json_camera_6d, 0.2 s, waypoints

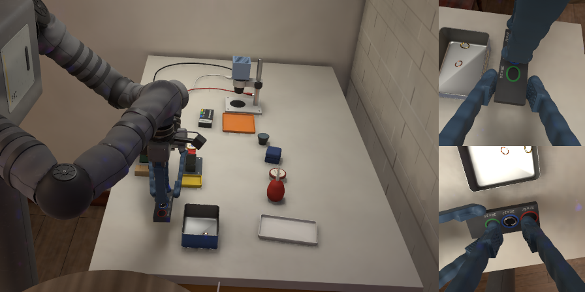R -136 112 1374, -1 85 53, -4 53 -85, 26. L -137 115 1437, -3 97 -23, -100 -2 1, 39. Camera 944, 7 -85 -52
{"right": {"position": [-0.136, 0.112, 1.374], "rotation": [0.999, 0.029, -0.023, -0.035, 0.525, -0.850], "gripper": 0.026}, "left": {"position": [-0.137, 0.115, 1.437], "rotation": [-0.004, -0.231, -0.973, -1.000, -0.025, 0.010], "gripper": 0.039}}

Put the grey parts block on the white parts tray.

{"right": {"position": [-0.137, 0.103, 1.324], "rotation": [0.994, -0.059, -0.097, -0.052, 0.520, -0.853], "gripper": 0.026}, "left": {"position": [-0.135, 0.114, 1.437], "rotation": [-0.004, -0.232, -0.973, -1.000, -0.024, 0.010], "gripper": 0.030}}
